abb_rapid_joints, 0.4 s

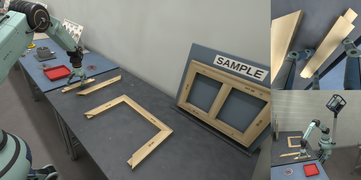R joints -31 45 85 -7 43 -56, 468 298 18, 0 -1 -100, -3 100 -1, 101, tips 0 -12 145, 70 42 146, -70 41 146. Torso joints 259. Base. Camera 92 -570 629, 61 55 -57, 71 -70 8
MoveAbsJ [-31.0,45.1,85.2,-7.0,42.6,-55.6], vmax, fine, tool0;
g_MoveTo 100.8;
Set_thumb [0.0,-12.3,144.8];
Set_index [70.2,41.6,146.4];
Set_middle [-70.2,41.2,146.3];
Set_torso [259.0];
Set_base [0.0,0.0,0.0];

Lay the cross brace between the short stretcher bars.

MoveAbsJ [-31.1,44.8,85.2,-7.0,42.8,-55.6], vmax, fine, tool0;
g_MoveTo 85.0;
Set_thumb [0.0,-4.9,142.1];
Set_index [69.4,36.0,146.8];
Set_middle [-67.1,36.4,147.8];
Set_base [0.1,-0.1,0.0];
